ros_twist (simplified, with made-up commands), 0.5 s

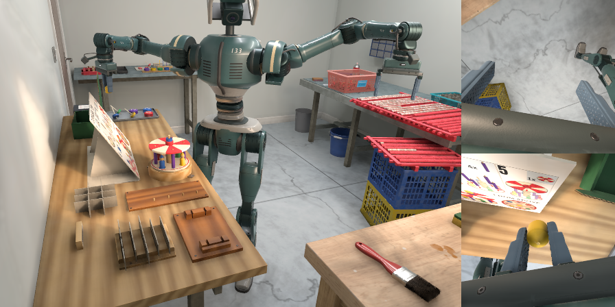R 220 -509 280, -1 -2 -100, -45 -89 2, 25. L 197 670 373, 0 0 -100, 0 -100 0, 110. Base. Camera 1482 478 642, -87 -27 -40, -31 95 3

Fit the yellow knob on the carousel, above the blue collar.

right_twist: {linear: {x: 0.131, y: 0.185, z: -0.032}, angular: {x: 0.01, y: 0.00, z: 0.71}}
right_gripper: {position: 0.000}
left_twist: {linear: {x: 0.000, y: 0.000, z: 0.000}, angular: {x: 0.00, y: 0.00, z: 0.00}}
left_gripper: {position: 0.110}
cmd_vel: {linear: {x: 0.000, y: 0.000}, angular: {z: 0.000}}
